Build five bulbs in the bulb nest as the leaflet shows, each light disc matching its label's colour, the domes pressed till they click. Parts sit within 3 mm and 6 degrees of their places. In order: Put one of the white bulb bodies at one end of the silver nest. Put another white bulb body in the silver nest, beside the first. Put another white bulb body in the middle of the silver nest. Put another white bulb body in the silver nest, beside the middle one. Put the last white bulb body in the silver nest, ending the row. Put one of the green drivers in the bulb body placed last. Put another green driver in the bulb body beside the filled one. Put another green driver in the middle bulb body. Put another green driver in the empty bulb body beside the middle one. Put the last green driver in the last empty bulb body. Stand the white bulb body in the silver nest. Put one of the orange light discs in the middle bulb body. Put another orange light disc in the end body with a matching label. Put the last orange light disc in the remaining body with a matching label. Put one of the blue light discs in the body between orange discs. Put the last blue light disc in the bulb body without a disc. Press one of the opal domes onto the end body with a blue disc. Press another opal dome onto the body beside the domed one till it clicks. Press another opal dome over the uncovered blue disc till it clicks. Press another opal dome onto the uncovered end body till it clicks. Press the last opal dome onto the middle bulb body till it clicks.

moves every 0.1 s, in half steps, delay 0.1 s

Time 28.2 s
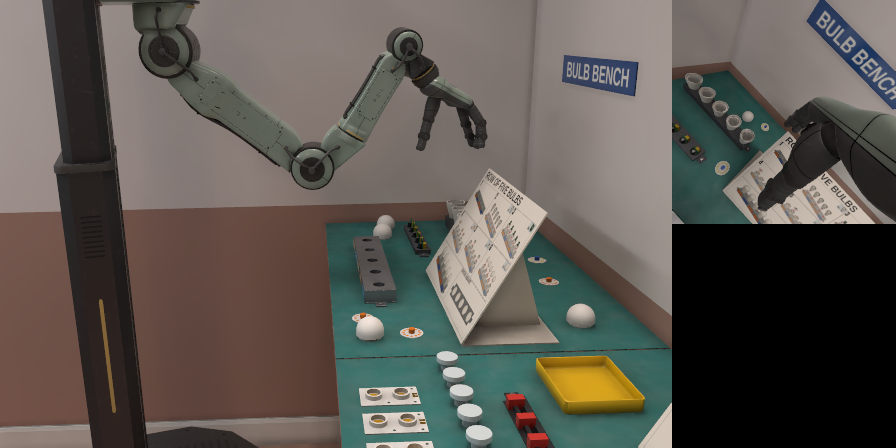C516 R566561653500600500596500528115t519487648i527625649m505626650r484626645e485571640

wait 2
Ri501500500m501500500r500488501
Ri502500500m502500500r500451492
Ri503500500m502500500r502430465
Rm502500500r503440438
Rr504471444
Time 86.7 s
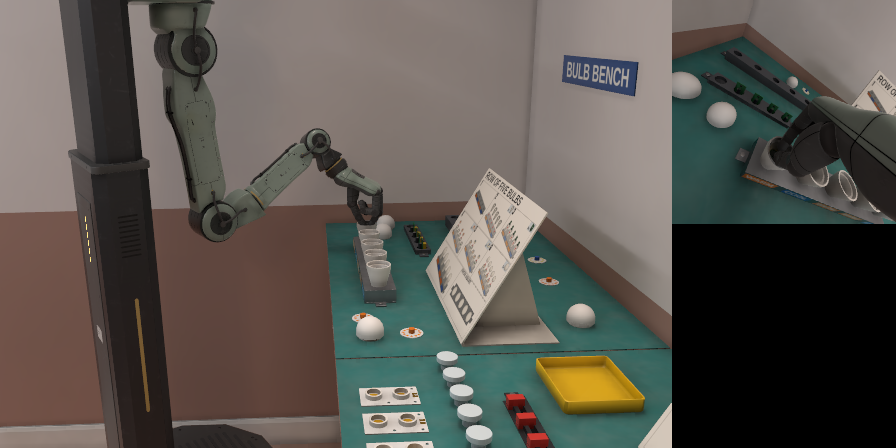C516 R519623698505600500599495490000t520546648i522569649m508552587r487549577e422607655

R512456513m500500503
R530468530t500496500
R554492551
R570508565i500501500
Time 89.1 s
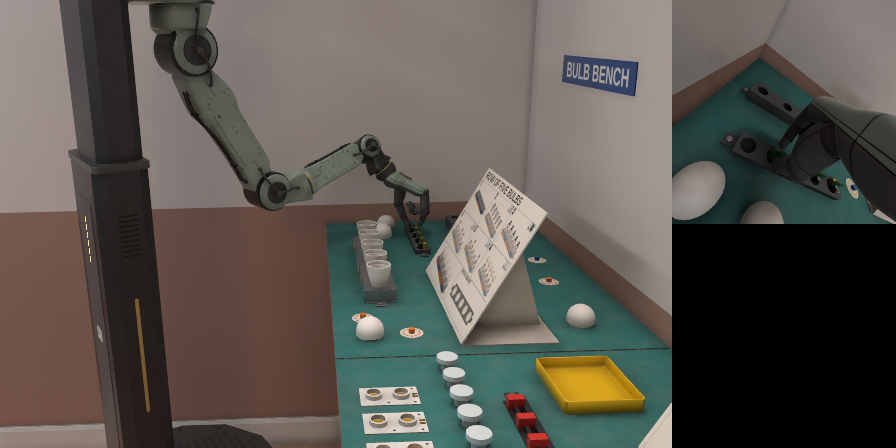C516 R556633732508600499599492491007t519537648i521575650m508552590r486549580e453594679

Rt500503500i500497500
Rt500505500i500496500
Ri500496500
Rt500504500i500495500
Rt500504500i500495500
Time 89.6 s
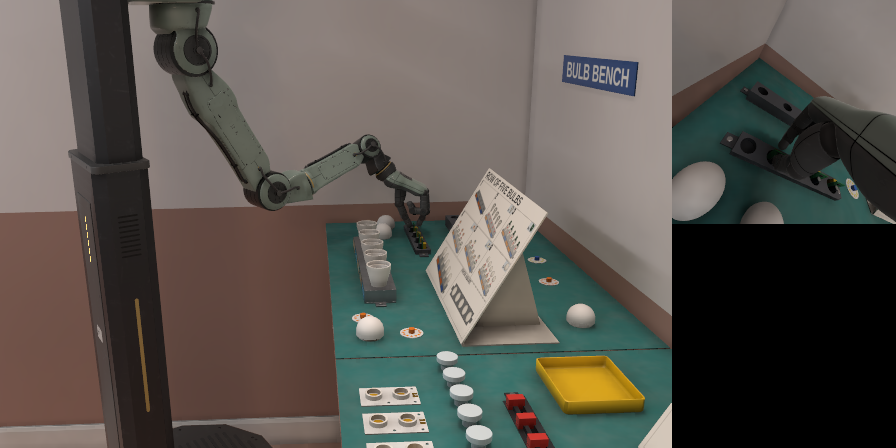C516 R556633732508600499599492491001t519541648i521572650m508552590r486549580e453594679

Rt500504500i500495500
Rt500504500i501495500
Rt500504500i501495500
Rt500504500
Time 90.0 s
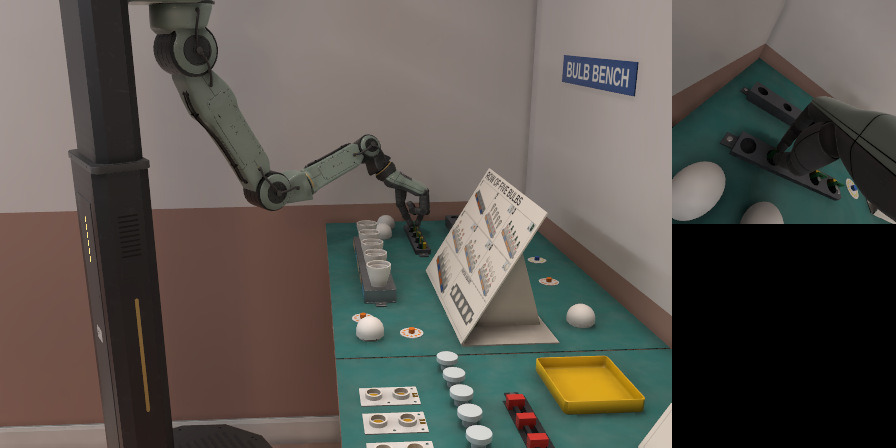C516 R556633732508600499599492491000t519546649i522566650m508552590r486549580e453594679

Rt500501499i500498499
Rt501504498i501494498m500500498r500500499
Rt501508497i501491496m500499496r500500496
Rt501510497i502490496
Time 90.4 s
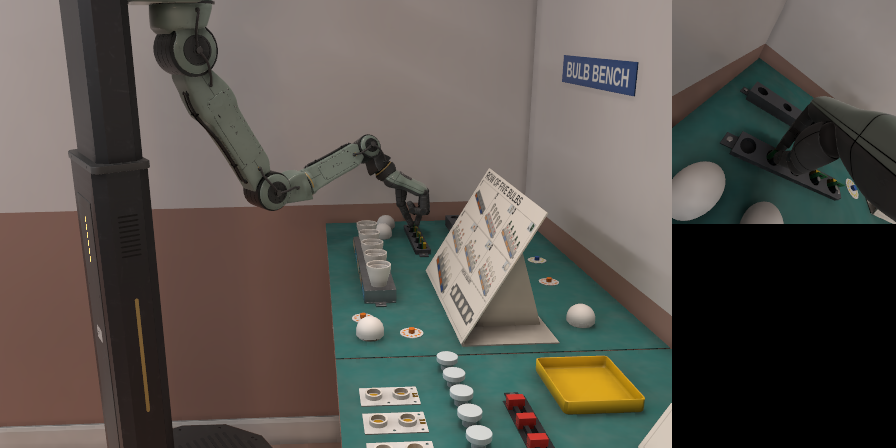C516 R556633732508600499599492491000t519547648i522564650m508552589r486549580e453594679

R500492500m500500496r500500496
R500476500m500500496r500500497
R496454494i501491497m500500496r500500497
R488436481m500500496r500501497
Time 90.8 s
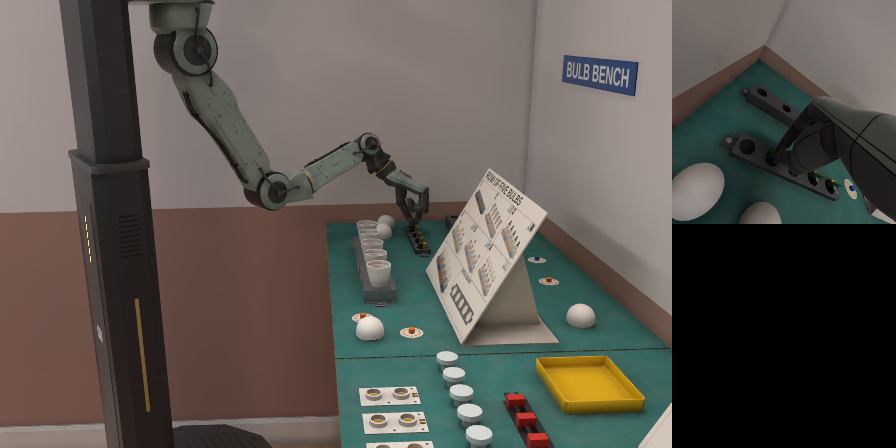C516 R556630732508600499599492491000t520548648i523563650m508552584r487549575e454594680

R474440459
R456458434m500500496r500501497
R445474415
R443480410m500501497r500501497
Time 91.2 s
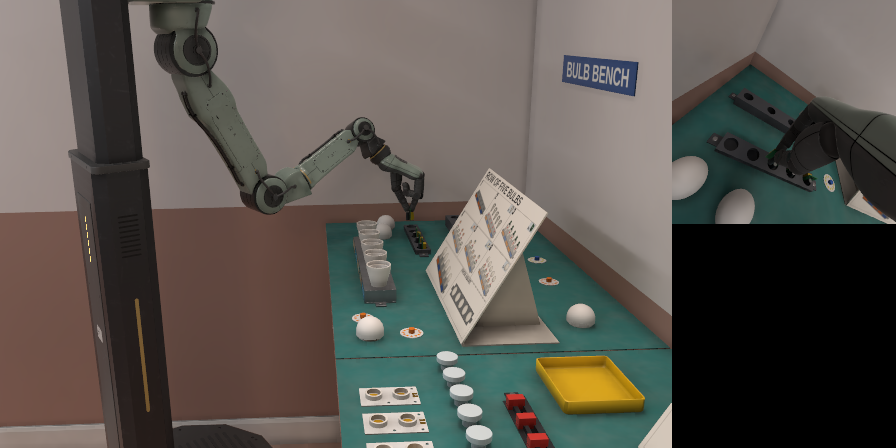C516 R550618723509600500599491491000t519548648i522564650m508552580r486550571e450597675

R441482409
R440484411
R440484411499502504500m500501499r500501499
R443484410
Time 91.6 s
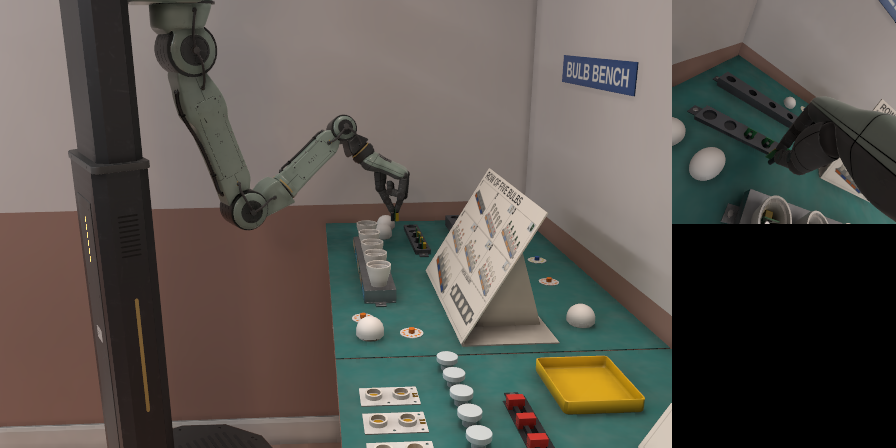C516 R537614704509600500599491491000t519548648i522564650m508553577r486551568e438603664

R443484410
R443484410
R451494423
R467512450
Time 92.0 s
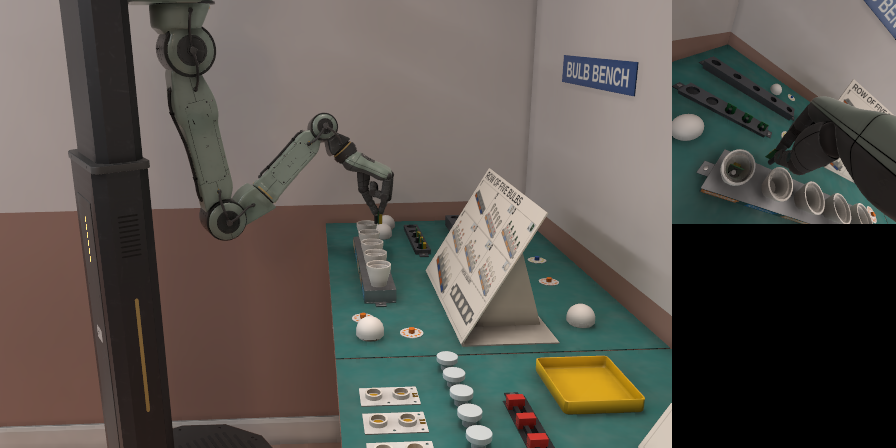C516 R524610684508600500599492490000t519548648i522564650m508554576r486552568e426606655

R483518475
R495512490
hold
hold
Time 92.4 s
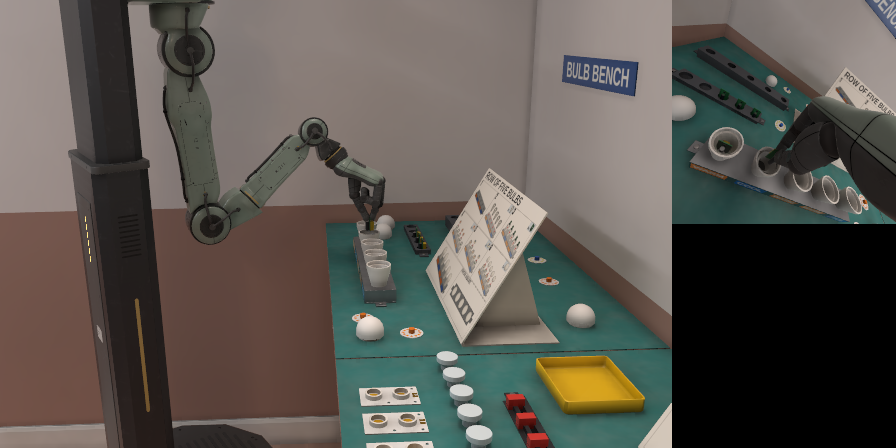C516 R520612677508600500599492490000t519548648i522564650m508554576r486552568e419607651

hold
R500518500
R500536500
R500542500499500502500
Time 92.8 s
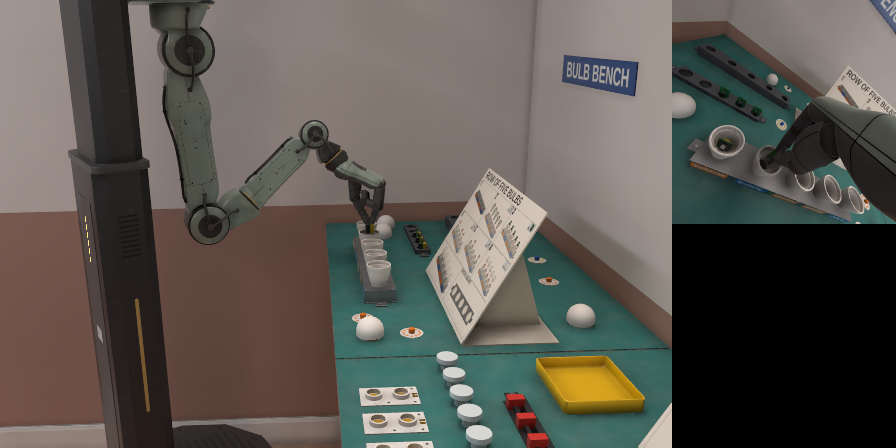C516 R520615677507600499599493490000t519548648i522564650m508554576r486552568e418607651

R500540500
R500532500
R500522500
R498512499
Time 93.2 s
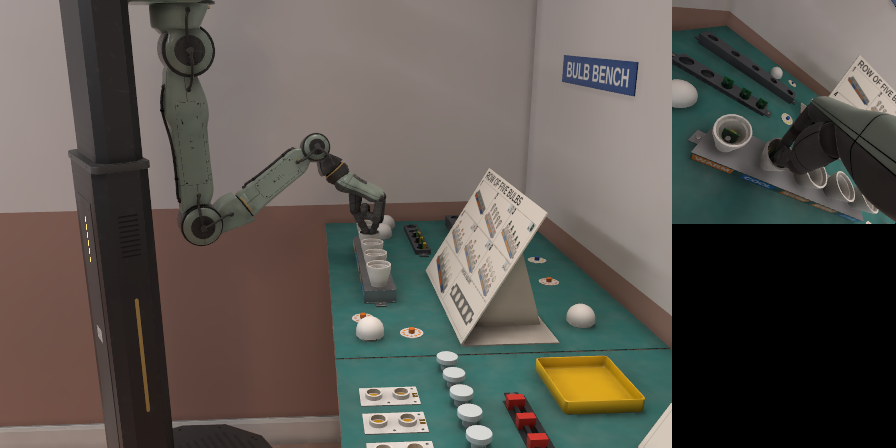C516 R520623677506600499599494490000t519548648i522564650m508554576r486552568e414607649

hold
R500500500
hold
hold
hold
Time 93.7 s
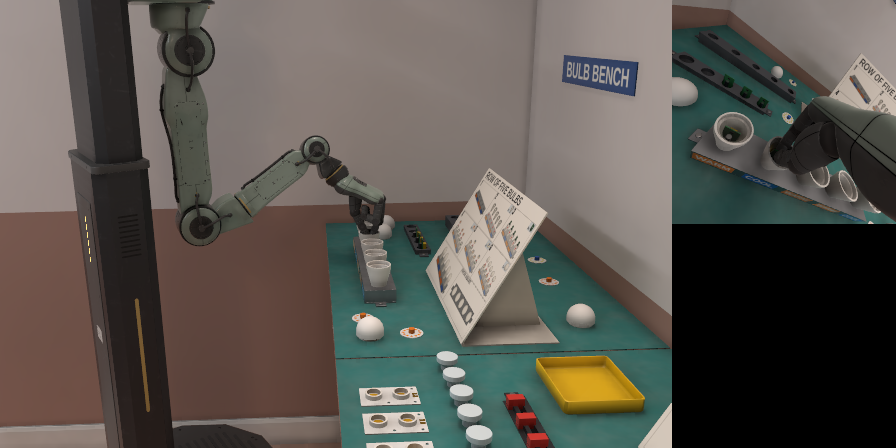C516 R520624677507600499599493490000t519548648i522564650m508554576r486552568e413607649

Rt501504499i501495499
Rt500499500i500499500
Ri500501500
hold
Rt500499500i500501500
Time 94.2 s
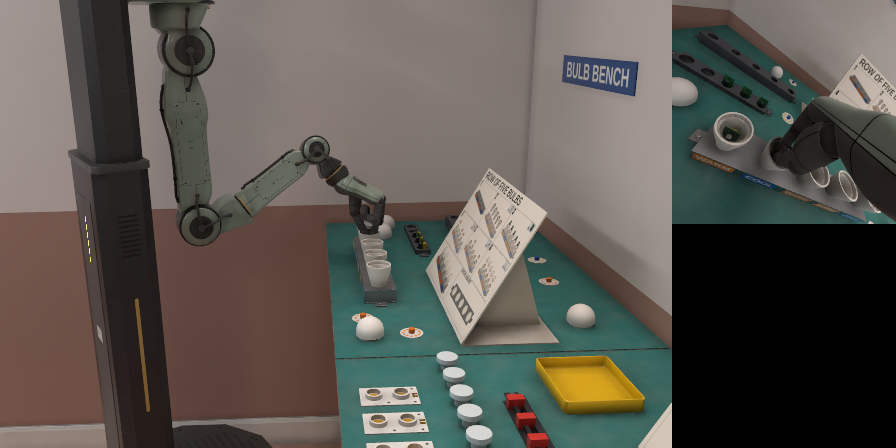C516 R520624677507600499599493490000t519546648i522564650m508554576r486552568e413607649

Ri500502500
Rt500495500i499505499
Rt500494500
Ri499506500
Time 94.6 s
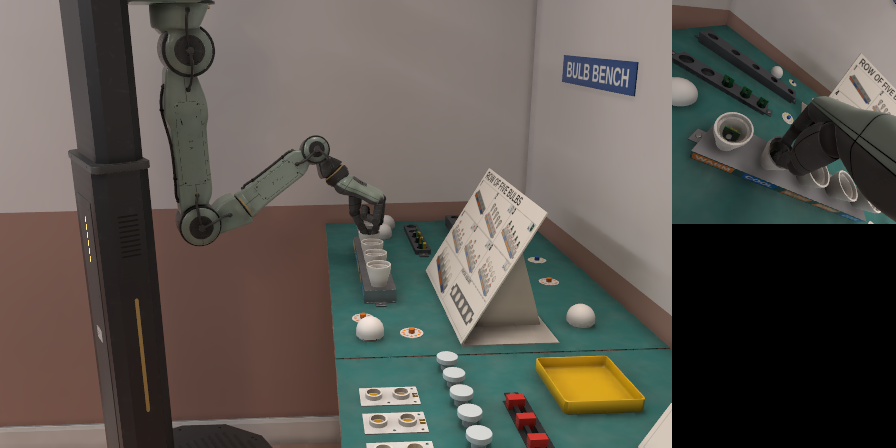C516 R520624677507600499599493490000t519546648i522565650m508554576r486552568e413607649

Rt500493501i499506501
Ri499506501
Ri499507502m500499513r500497512
R499502502501500503500t500497501i499504501m500499512r500497511
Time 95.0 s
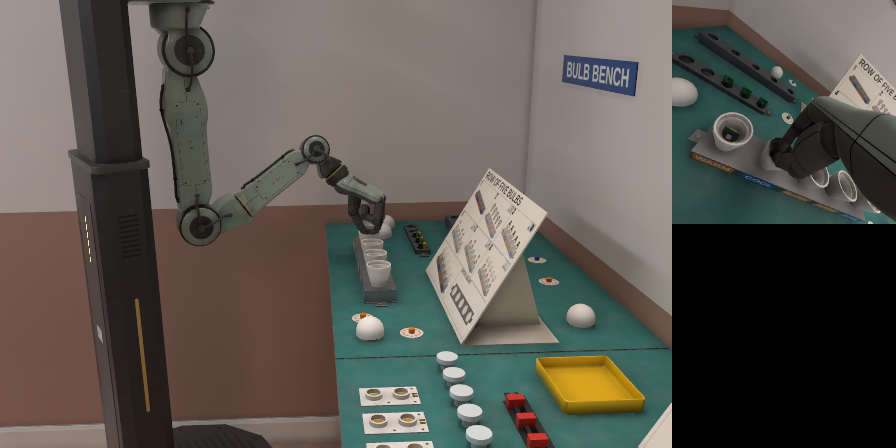C516 R520624677507600499599493490000t520545647i522567648m508554576r486551568e413607649

Rm500499508r500498507
R500502500500500500500t500497501i500503501
R500492500
R499472502t500495501i499505501m500500501r500500501
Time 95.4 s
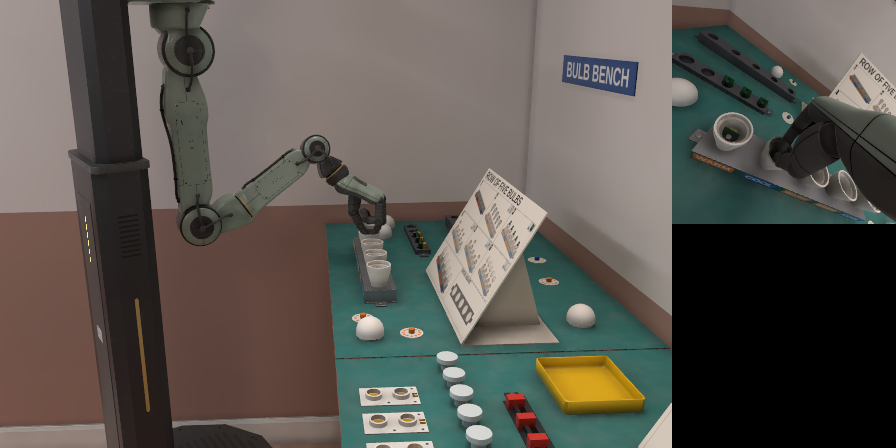C516 R520623677506600499599494490000t520546647i522568649m508552587r487548577e414607649

R507458509t500493501i499506501m499500502r500500502
R519458519t500494501m499500503r500500503
R535472540
R556492564r500500501
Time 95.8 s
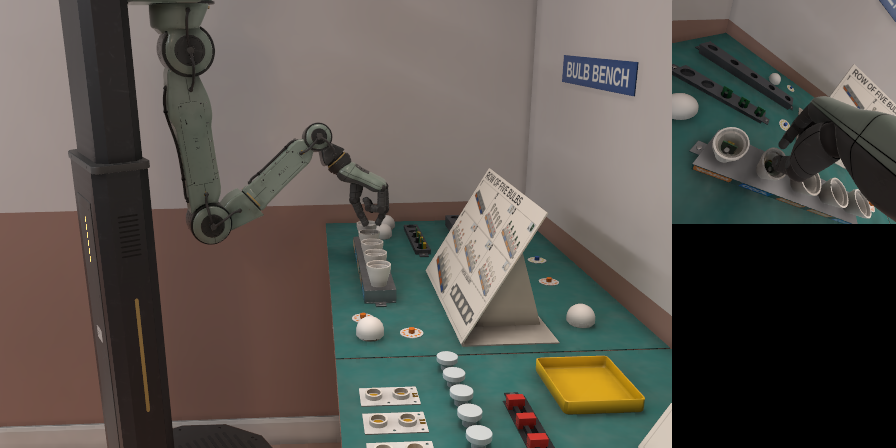C516 R522615680506600500599494490006t520538648i521574650m508552589r487548579e420607651

R568506579
R571512582501500498500
R570510584
R571510582
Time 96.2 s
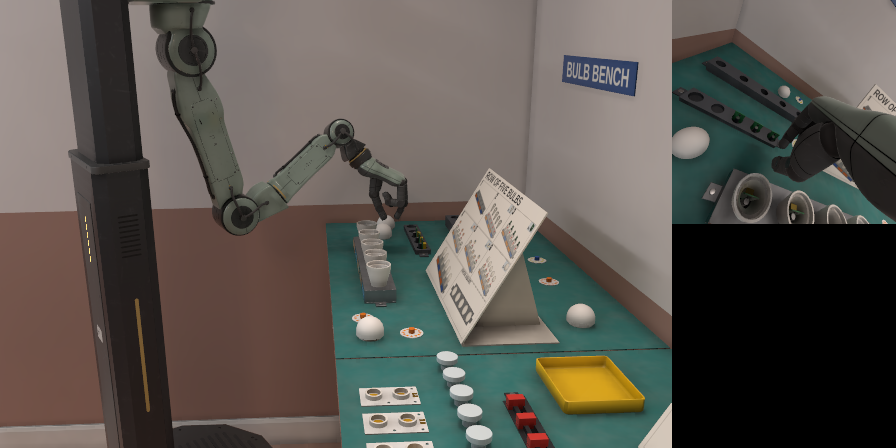C516 R537617697506600499599494490007t520537649i521574650m508552590r486548580e435604660

R571510582501500496500
R569512581
R559516567
R538526543
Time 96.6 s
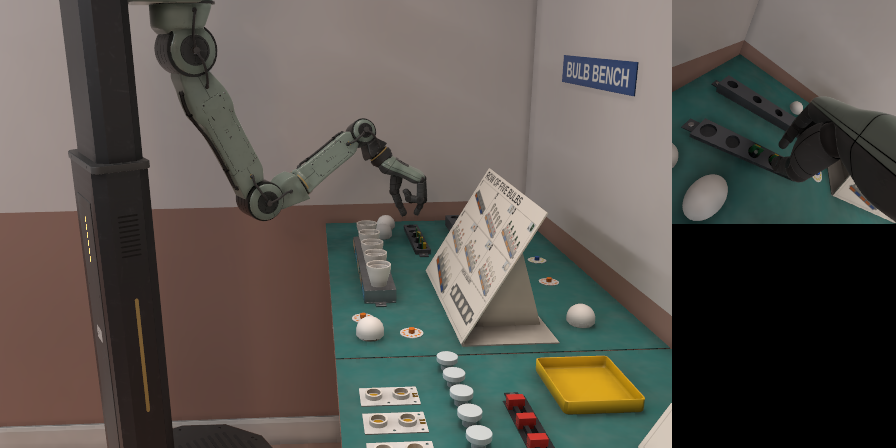C516 R552619715507600499599493490007t520537649i521574650m507552590r486548580e449598671

R518524521
R506512506
hold
hold
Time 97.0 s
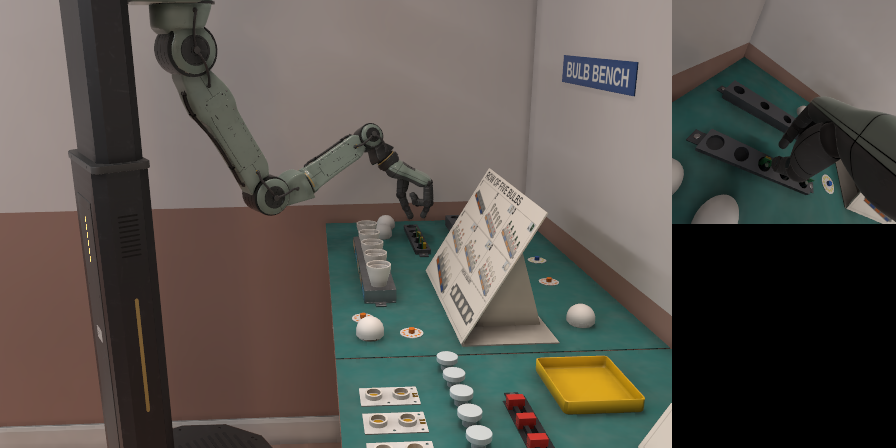C516 R556623719507600499599493490007t520537649i521574650m507552590r486548580e453596674

hold
R498514499
R498528499
R500536500498498499500
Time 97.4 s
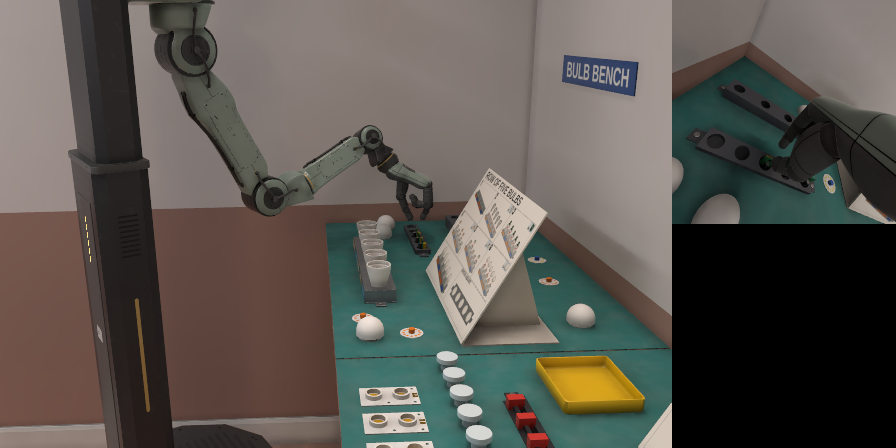C516 R556625719507600500599493490007t520537649i521574650m507552590r486548580e452596674

R500534500
R500526500
R500518500
R500510500
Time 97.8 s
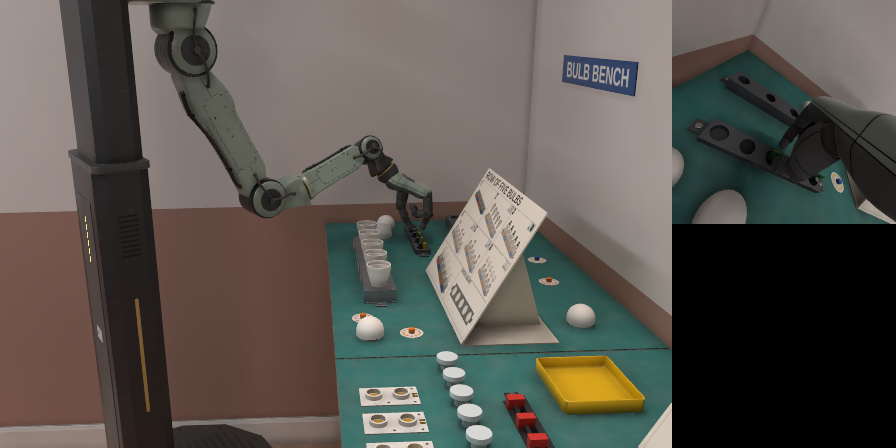C516 R556632719508600499599492491007t520537649i521574650m507552590r486548580e451597673

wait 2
Rt500502500i500499500
Rt500505500i500496500
hold
Rt500505500i501495500
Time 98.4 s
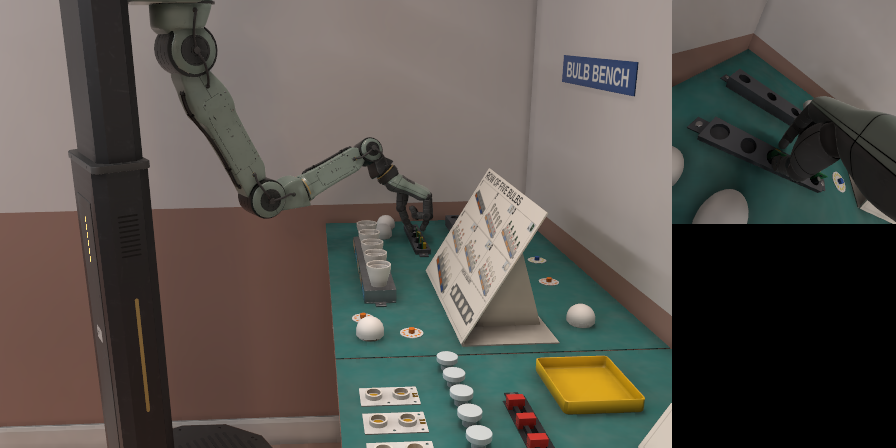C516 R556633719508600499599492491005t520539649i521573650m507552590r486548580e451597673

Rt500504500i501495500
Rt500504500
Rt499504500i500495500
Rt499504500i500495500
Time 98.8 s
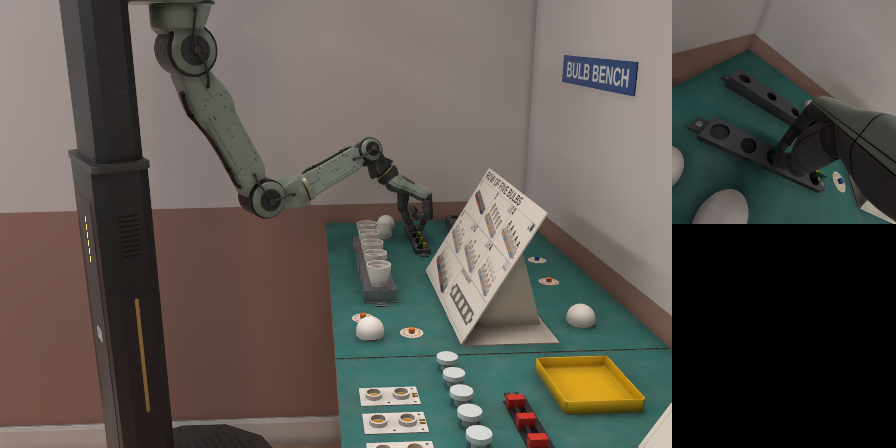C516 R556633719508600499599492491000t520545649i522567650m507552590r486548580e451597673

Rt500504500
Rt500502499i500498499
Rt501505498i501494498m501500498r500500498
Rt501509496i501491496m501499496r500500496
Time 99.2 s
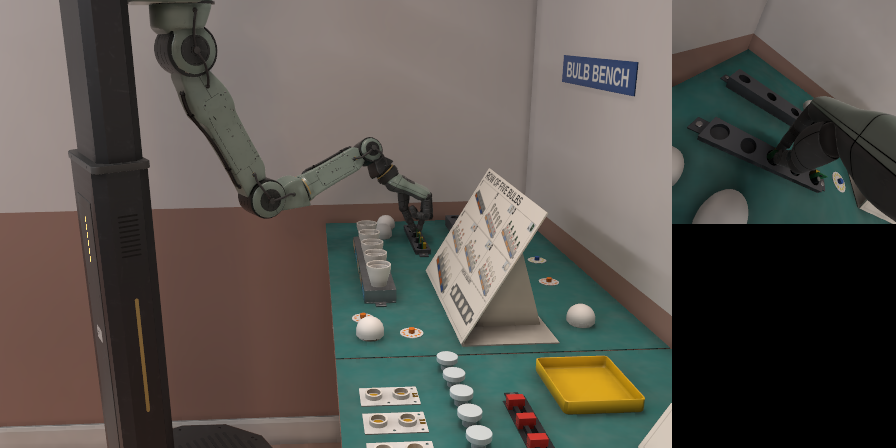C516 R556632719508600499599492491000t519547649i522565651m507552590r486548580e451597673

hold
R500498500t501510497i502490496m500500496r500500496
R500484500m500500496r500500497
R499464497m500500496r500500497
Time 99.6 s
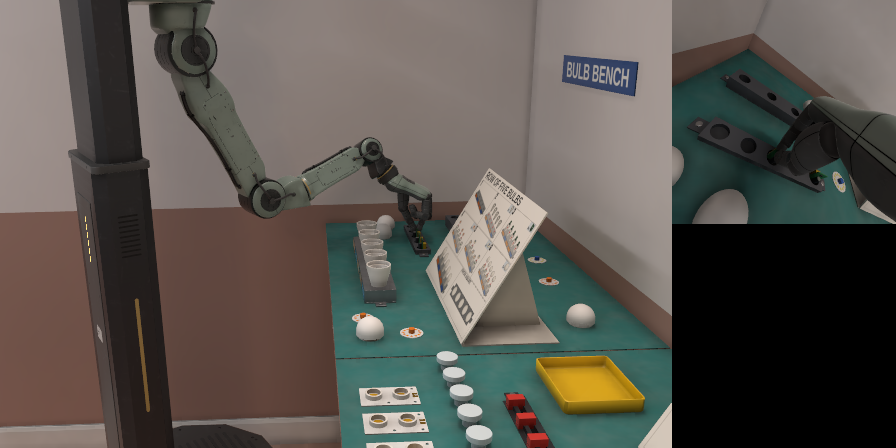C516 R556633719508600499599492491000t519548648i522564650m508551586r487548576e451597673

R496444492t501509497m500500496r500501497
R491430484
R478430460m500500496r500501497
R466440435
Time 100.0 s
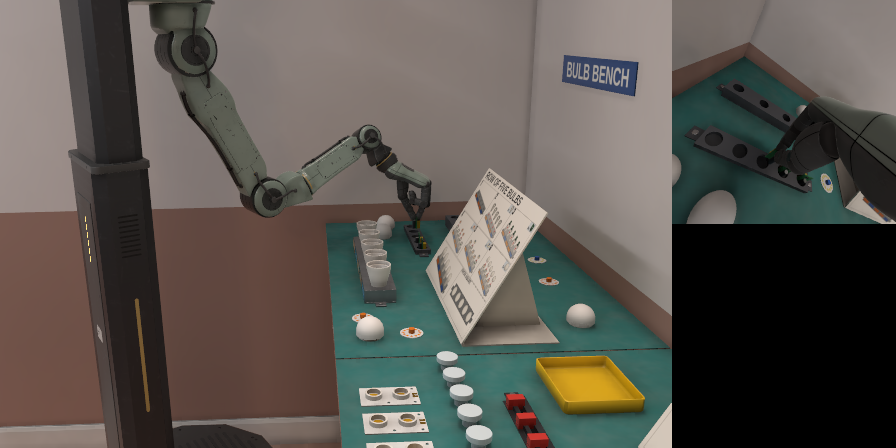C516 R555621718508600499599492491000t519548648i523564650m508552581r486549572e452597673

R454462418m500501497r500501497
R449482410
R448492406
R448494407m500502498r500501499
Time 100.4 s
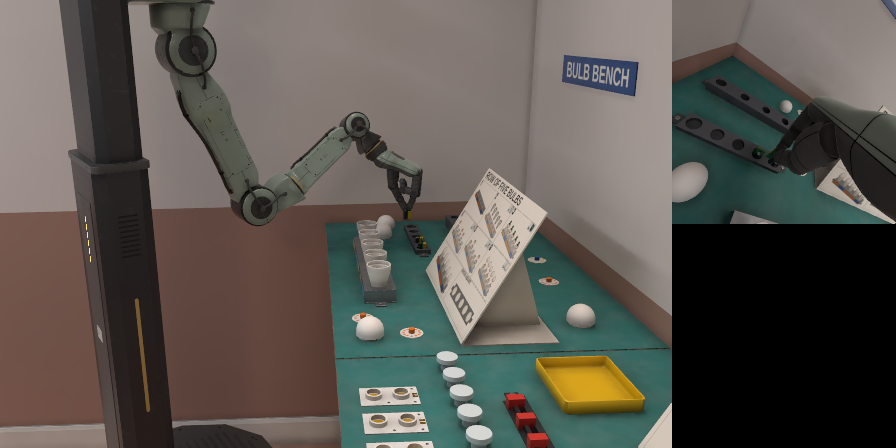C516 R546612701508600499599492491000t519548648i523564650m508553577r486550569e445601665

R448494407499502502500
R448494406
R448494406
R448496407
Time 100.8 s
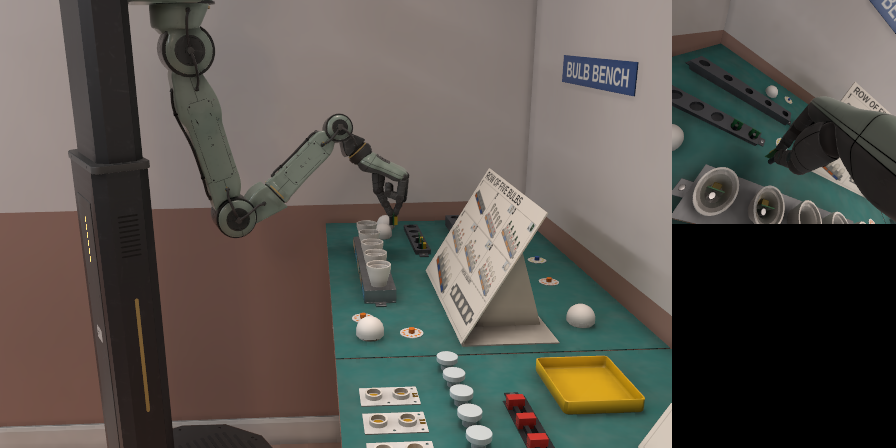C516 R534610681508600500599492490000t519548648i523564650m508555575r486551568e433605656

R448496407
R452496413
R465508437
R479522463
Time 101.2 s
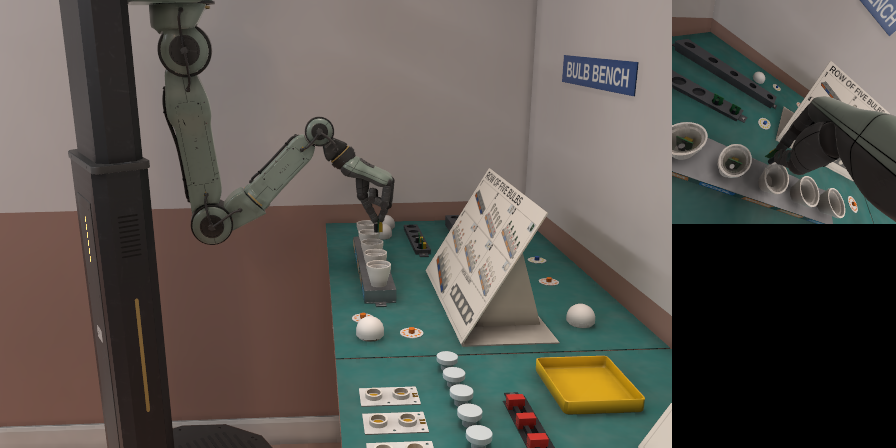C516 R523609661508600500599492490000t519548648i523564650m508555575r486551568e420607650

R491518484
hold
hold
R500518500
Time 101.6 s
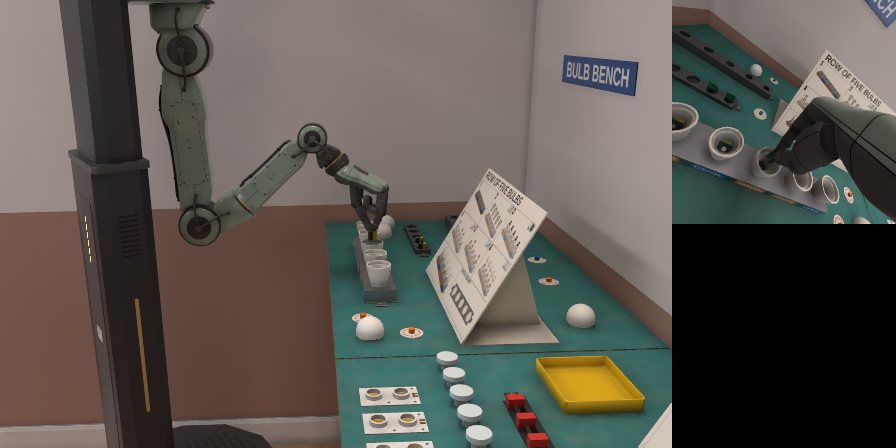C516 R520612656508600499599492490000t519548648i523564650m508555575r486551568e415607649

R501538498499500502500
R501544498
R500540500501500503500t502509497i501491497
R500532500
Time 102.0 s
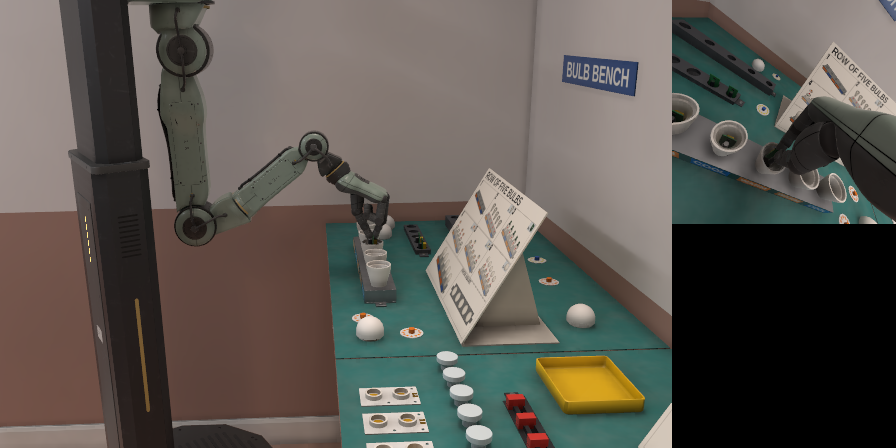C516 R520619655507600499599493490000t519548648i523564650m508555575r486551568e412607649

R500522500499500502500
R500512500
hold
hold
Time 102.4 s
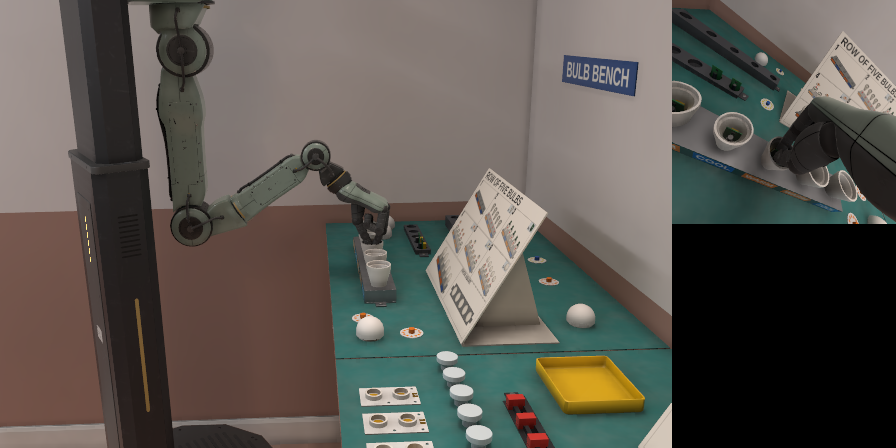C516 R520624656505600499599495490000t519548648i522564650m508555575r486551568e410607649

hold
Rt501504499i501495499
Rt500501500i500499500
Rt500499500i500501500
hold
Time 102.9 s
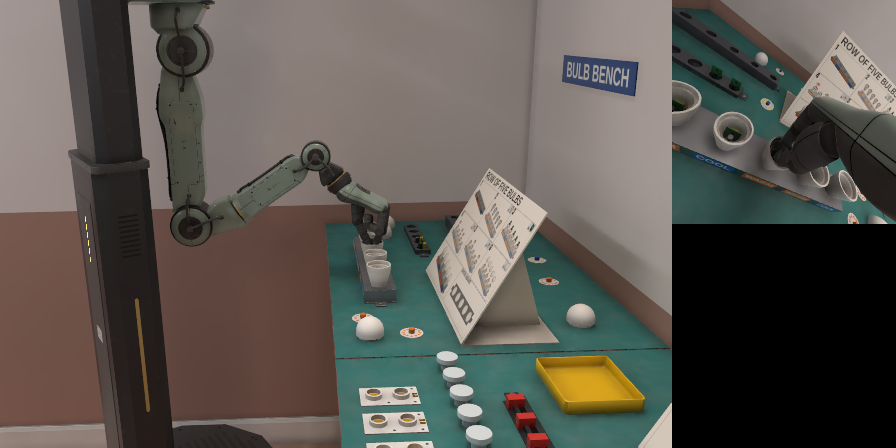C516 R520624655505600499599495490000t519548648i522564651m508555575r486551568e410607649

Rt500499500i500501500
Rt500498500i500502500
Rt500495500i499505500
Rt500494500i499506499
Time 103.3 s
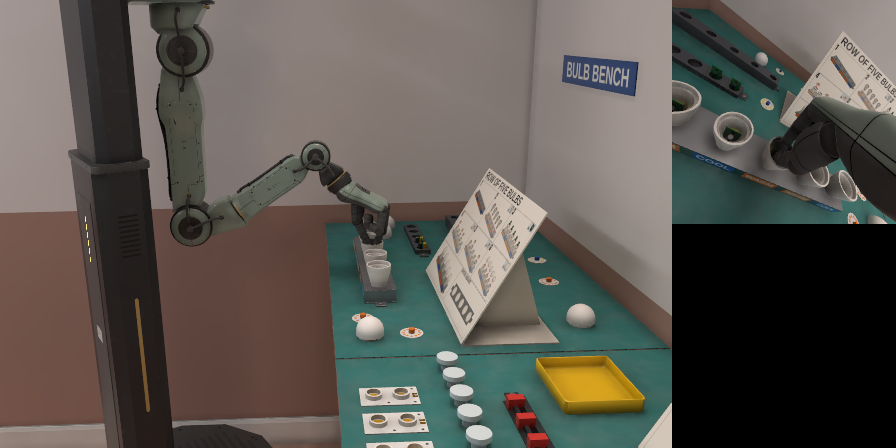C516 R520624655505600499599495490000t519547648i522565650m508555575r486551568e410607649

Rt500494500
Rt500493501i499506501
Ri499506501
Rt500494502i499507502m499498514r500497512
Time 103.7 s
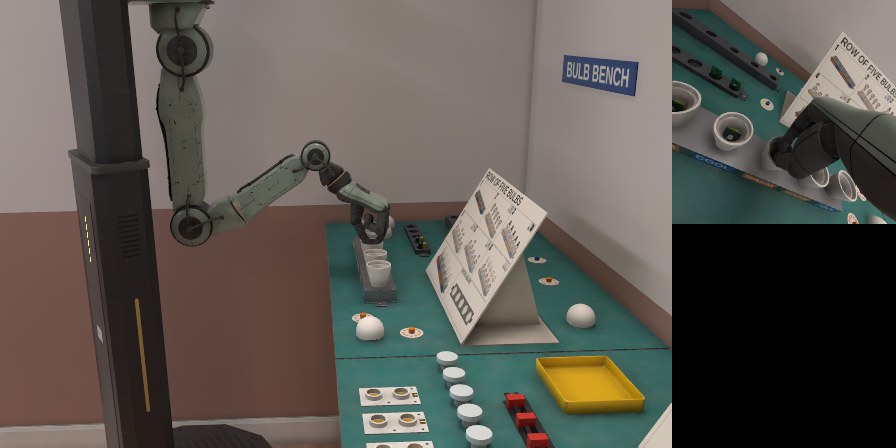C516 R520624655505600499599495490000t520546647i522567648m508555575r486551568e410607649

Rt500497501i499504501m500498513r500497510
Rm500499509r500499507
Rm500501500r500501500
R500492500m500500499r500500499
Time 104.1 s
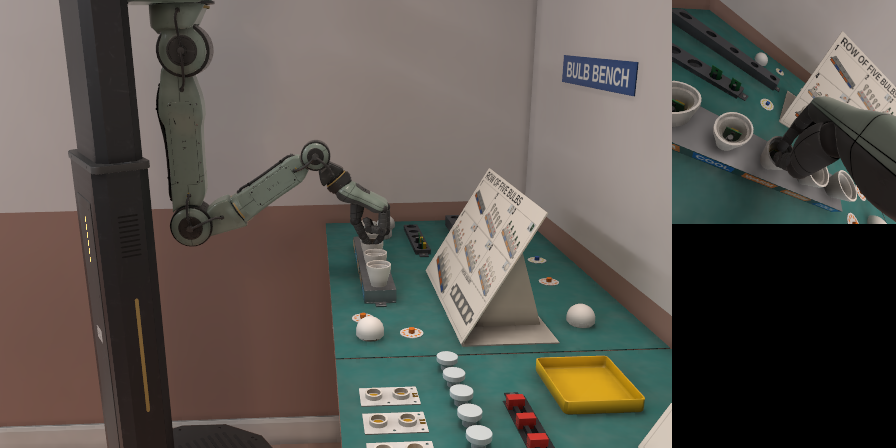C516 R520624655505600499599495490000t520546647i522567648m508552588r486548577e410607649

R500472500t500494501i499505501m500500501r500500501
R504458506t500493501i499506501m500500502r500499503
R513454517t500494501m500500502
R528464540m500500502
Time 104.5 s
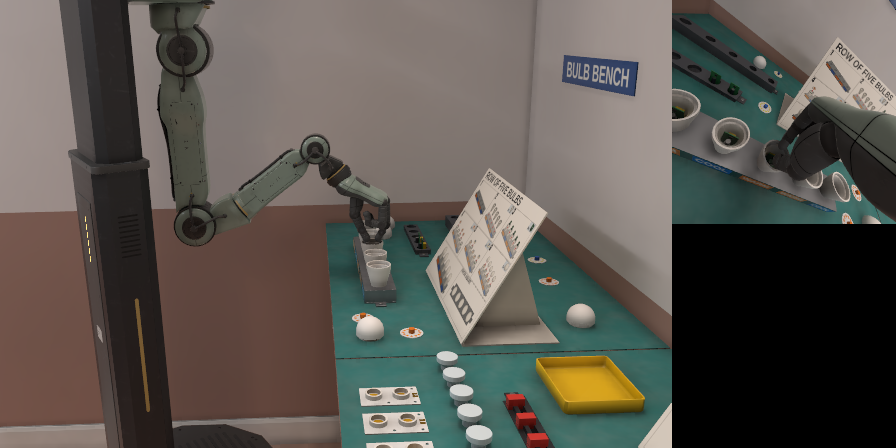C516 R520618656505600499599495490002t520541648i521572649m508553588r487549578e413607649

R549484566
R560498583501500498500
R562500588
R561500587
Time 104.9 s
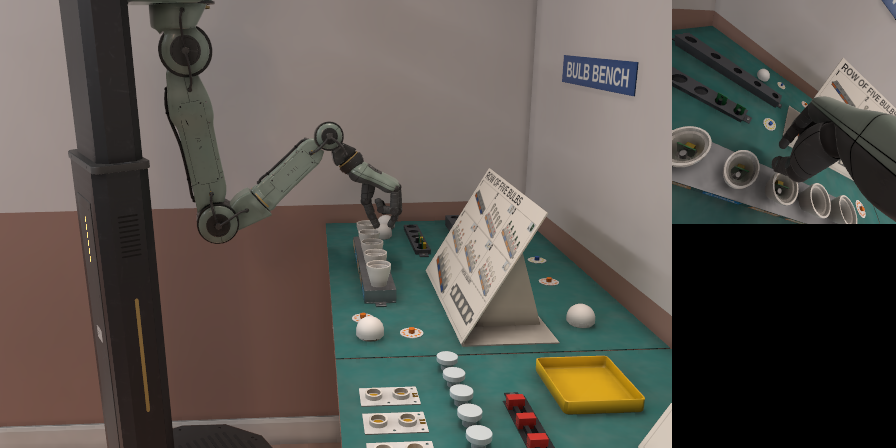C516 R530614669506600499599494490007t519537649i521575650m508553590r487548580e427606652

R561500585501500498500
R561502585
R561502587501500496500
R559508584
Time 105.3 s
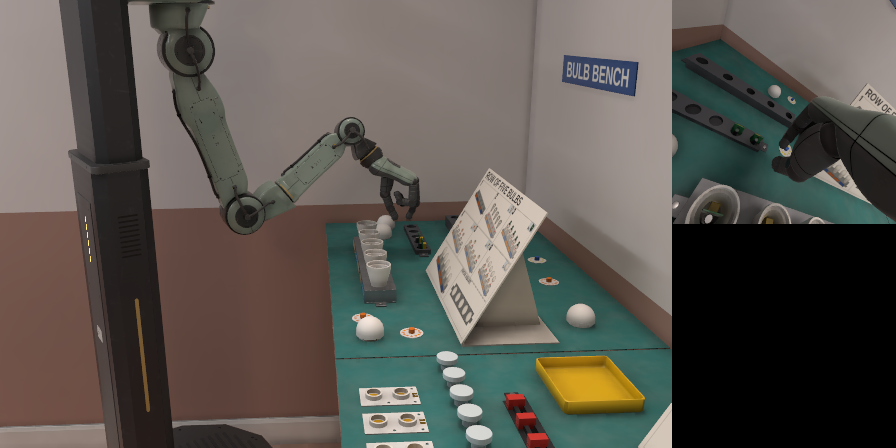C516 R543614688506600499599494490007t519537649i521575650m508553590r487548580e441603660

R557520579
R543532560
R523542531
R507536509
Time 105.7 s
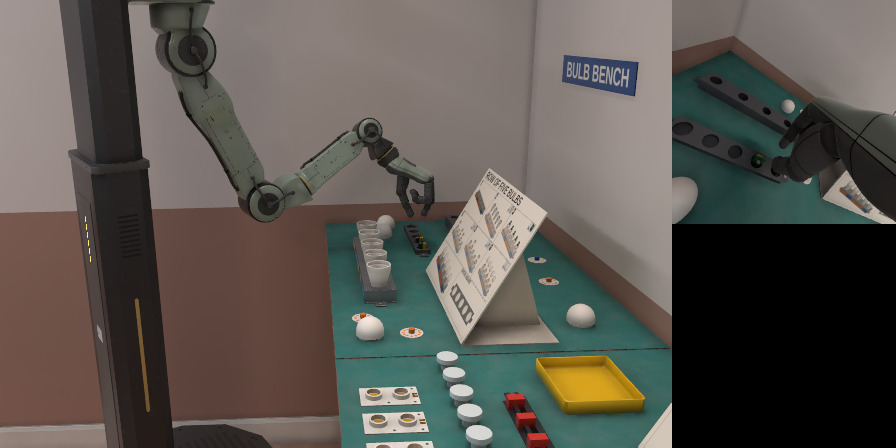C516 R555618705507600499599493490007t520537649i521575650m508553590r487548580e451598668

R500518500
hold
hold
hold
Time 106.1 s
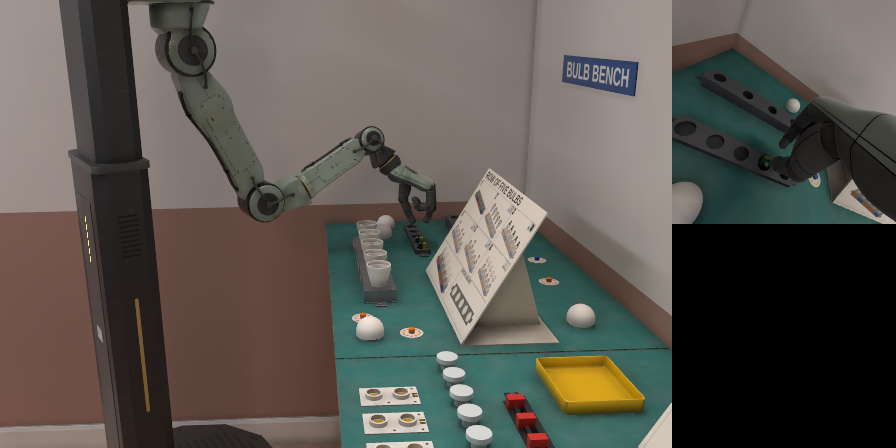C516 R556623706507600499599493490007t520537649i521575650m508553590r487548580e450599668

R500514500
R500528500500498500500
R500536500
R501534498
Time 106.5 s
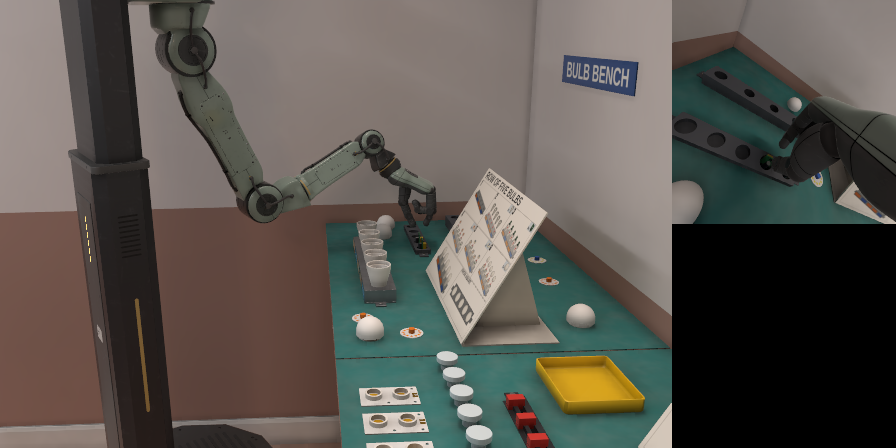C516 R556626706507600499599493491007t520537649i521575650m508553590r487548580e449599668

R501526498
R500518500
R500510500
hold
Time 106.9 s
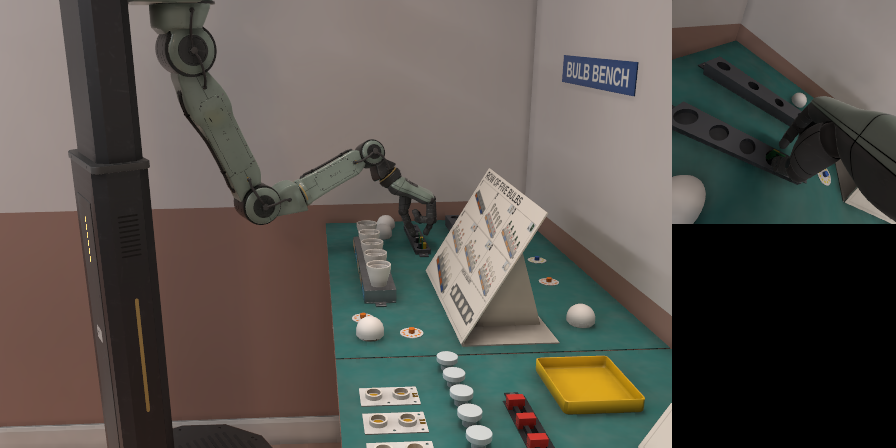C516 R556632706507600499599493491007t520537649i521575650m508553590r487548580e448600667

hold
Rt500502500i500499500
Rt500505500i500496500
Rt500505500
Rt500505500i501496500
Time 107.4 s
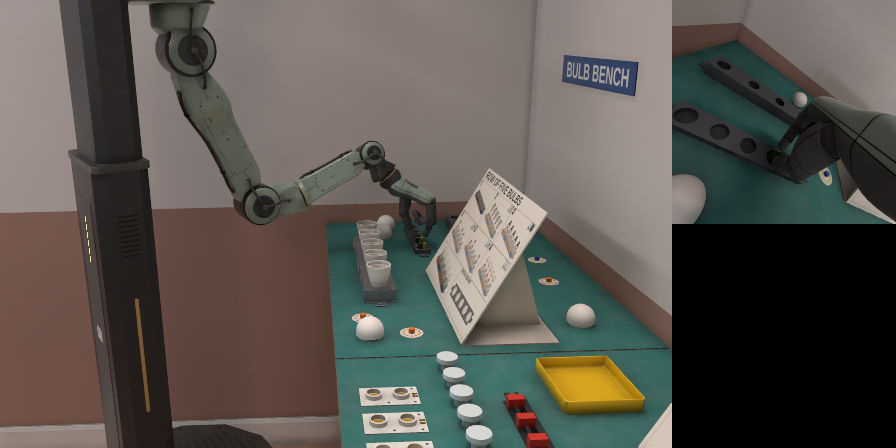C516 R556633706507600499599493491003t520540649i521573650m508553590r487548580e448600667

Rt500504500i501496500
Rt500504500i501496500
Rt500504500i500496500
Rt500504500i500496500
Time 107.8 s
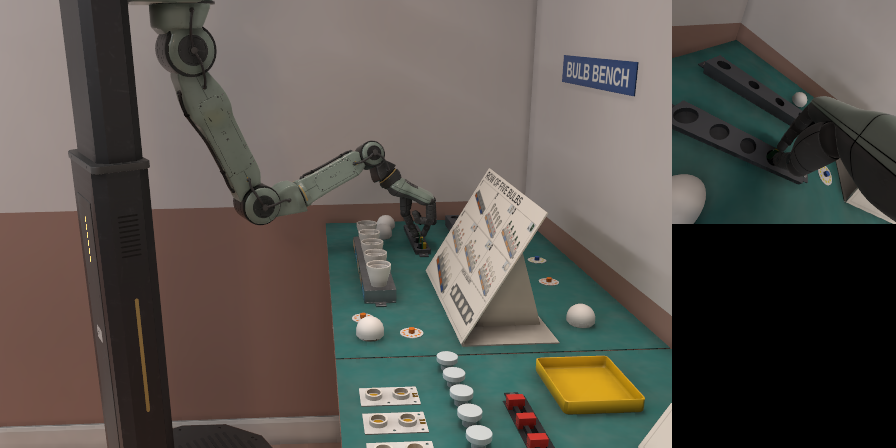C516 R556633706507600499599493491000t520545649i522568650m508553590r487548580e448600667

Rt500504500i500496500
Rt500501500
Rt500503498i501496498m500500499r500500499
Rt500507497i501493497m500499496r500500497
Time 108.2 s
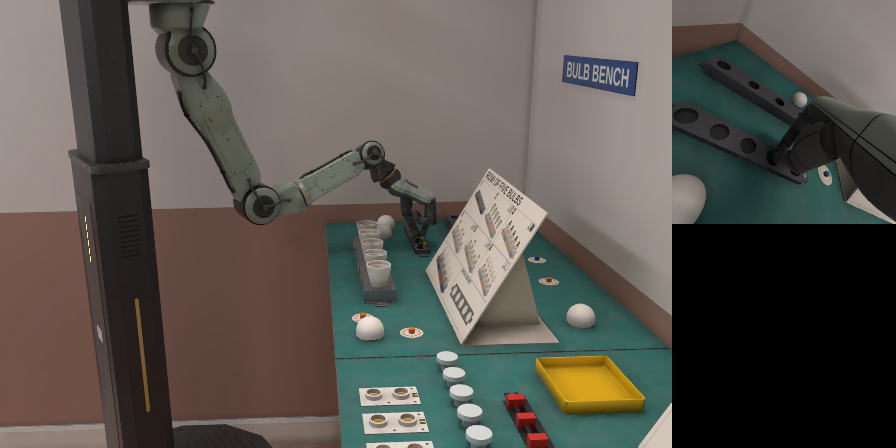C516 R556633706507600499599492491000t520547649i522565651m508553590r487548580e448600667

Rt501510496i502492496r500500496
Ri501492497m500500496
Rm500500496r500500496
Rm500500496
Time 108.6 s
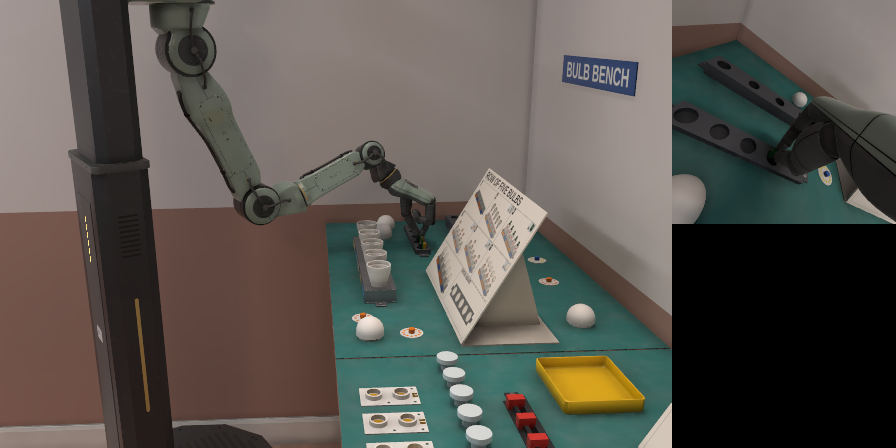C516 R556633706507600499599493491000t520548648i522564649m508552585r487548576e448600667

Rm500500496r500500497
R500498500m500500496r500501497
R500484500
R498466499m500500496r500501497
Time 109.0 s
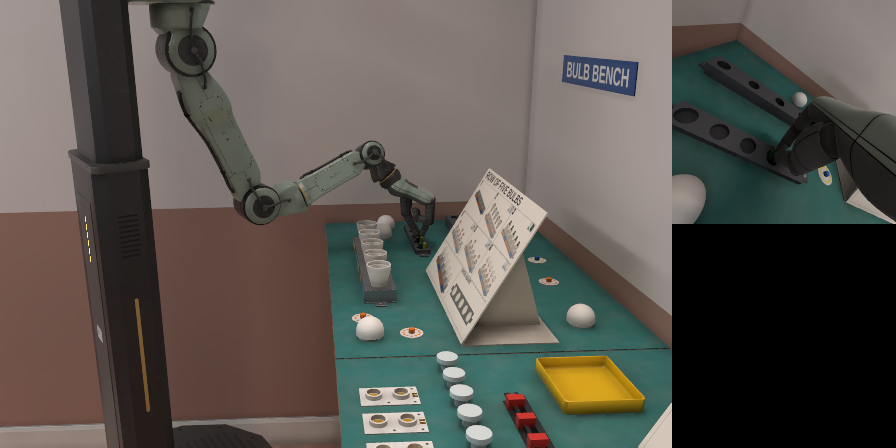C516 R556632706507600499599493491000t520548648i522564650m508552580r487549571e448600667

R496448494
R494434487m500501498r500501498
R483430464
R473438439500500500500
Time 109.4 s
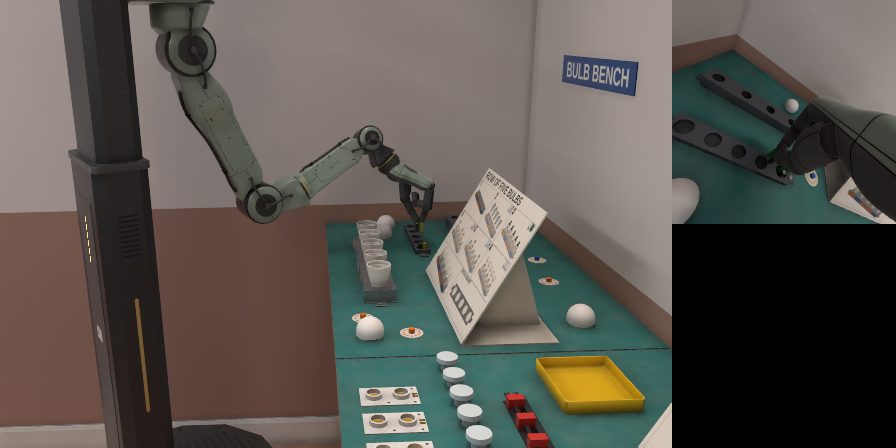C516 R555620704508600500599492491000t520548648i522564650m508553577r487550569e449599667

R462460421m500501499r500502499
R456480413
R454492408
R454496408
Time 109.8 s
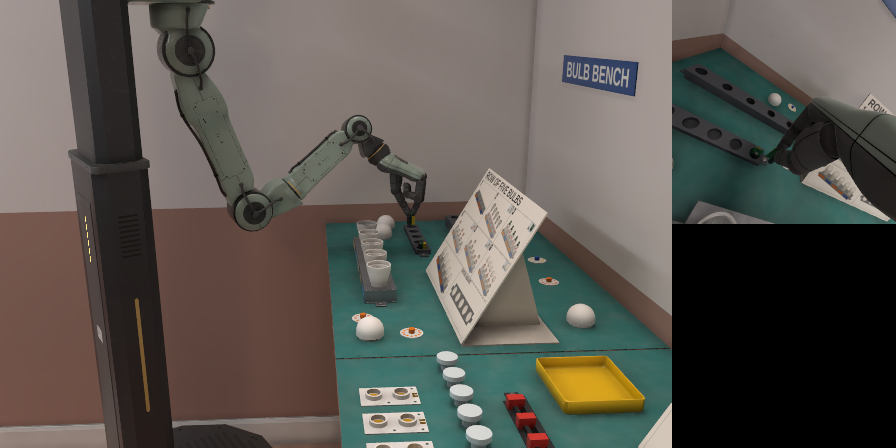C516 R547612687509600500599491491000t520549648i522564650m508554576r487552568e444602661

R456496408
R456496408
R456494408
R456494408497502501500
